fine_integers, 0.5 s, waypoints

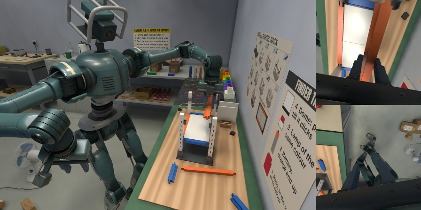R 370 -404 248, -27 23 -94, -74 -67 5, 41. L 539 193 250, 1 0 -100, 96 28 0, 26. Base. Camera 799 -570 645, -54 72 -45, 81 59 -3
36977,-40389,24836,-27291,12304,5232,4087,53890,19314,25026,18790,25110,21,2600,0,0,0

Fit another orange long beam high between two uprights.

36998,-40406,24822,-27292,12303,5230,4087,54686,19602,24720,18939,25078,109,52,0,3,1
